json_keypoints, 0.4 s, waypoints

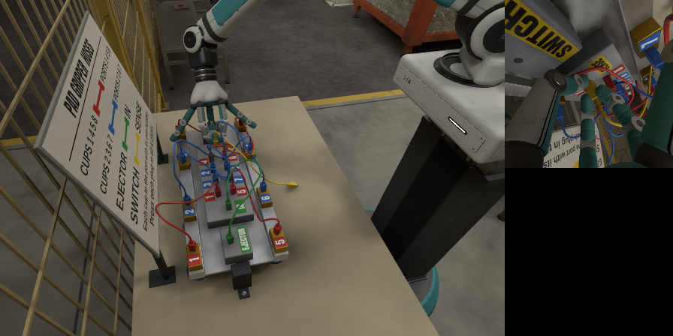R 648 -117 122, 0 61 -79, 0 79 61, 15, tips 0 -14 146, 118 -38 124, 11 11 147, -11 12 147, -111 -36 131. Base. Camera 695 518 668, -16 -67 -73, -97 22 1
{"arm": {"points": [647.8, -190.5, 216.2, 648.0, -130.4, 110.9, 647.9, -103.1, 132.1], "thumb": [0.0, -14.1, 146.4], "index": [117.8, -37.7, 124.0], "middle": [11.1, 11.3, 146.9], "ring": [-11.0, 11.6, 147.0], "little": [-111.5, -36.0, 130.5]}, "base": [0.0, 0.0, 0.000]}

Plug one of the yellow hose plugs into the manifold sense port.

{"arm": {"points": [648.0, -192.7, 207.6, 648.3, -135.3, 100.1, 648.1, -102.4, 125.8], "index": [121.5, -40.0, 117.1], "middle": [-24.9, 7.5, 127.0], "ring": [25.9, 5.7, 126.1], "little": [-114.5, -37.9, 126.5]}, "base": [0.0, -0.2, 0.000]}
